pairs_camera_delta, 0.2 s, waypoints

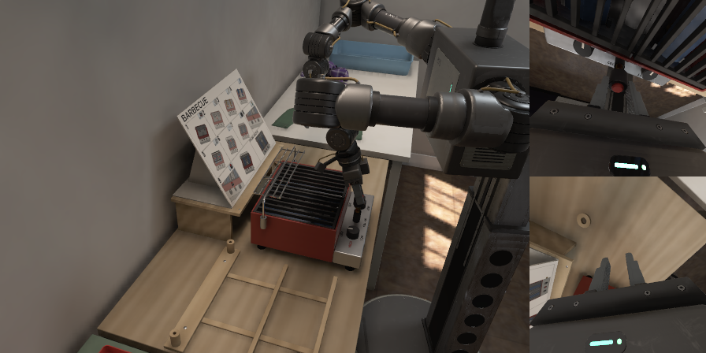R 172 -195 1561, -2 85 53, 92 -20 35, 29. L 275 57 1228, 32 83 46, 15 -53 84, 31. Base. Camera 859, 2 -84 -53

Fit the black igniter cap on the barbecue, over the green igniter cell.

R: position x=+0 y=+0 z=+0 | L: position x=+0 y=+3 z=+2 grip=-10 | base forward=+0 left=+0 turn_left=+0.0
